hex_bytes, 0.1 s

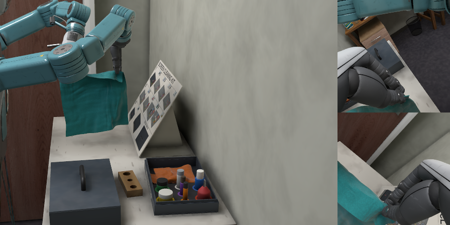R -173 392 1583, 0 100 -1, -15 1 99, 0, tips 14 38 124, 18 50 125, 5 47 124. L -357 393 1551, -23 97 -4, -19 0 98, 0, tips 14 -40 125, 20 -51 126, 5 -51 125. Base. Camera 665, 1 33 95, 100 -3 0

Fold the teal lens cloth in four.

800800800800800800FFF800800800800800800800800800800800800800800800FFF800800800800800800800800800800800800
